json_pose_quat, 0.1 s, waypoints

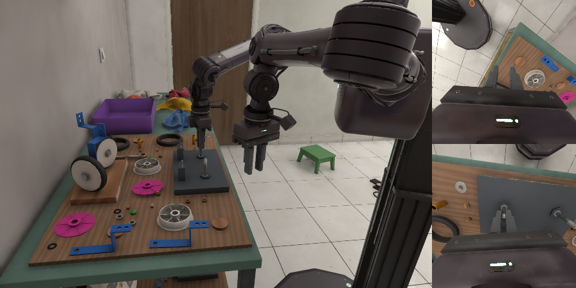R 581 -33 86, 0 0 -100, -59 81 0, 8. L 336 264 184, 0 0 -100, 63 77 0, 24. Base. Camera 247 920 531, 25 -88 -40, -96 -29 2
{"right": {"position": [0.581, -0.033, 0.086], "rotation": [0.002, 0.311, -0.950, 0.002], "gripper": 0.008}, "left": {"position": [0.336, 0.264, 0.184], "rotation": [0.001, 0.337, 0.942, 0.000], "gripper": 0.024}, "base": [0.000, 0.000, 0.000]}

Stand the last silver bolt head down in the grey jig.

{"right": {"position": [0.581, -0.033, 0.087], "gripper": 0.006}, "left": {"position": [0.337, 0.263, 0.183], "rotation": [0.000, 0.336, 0.942, 0.001]}}
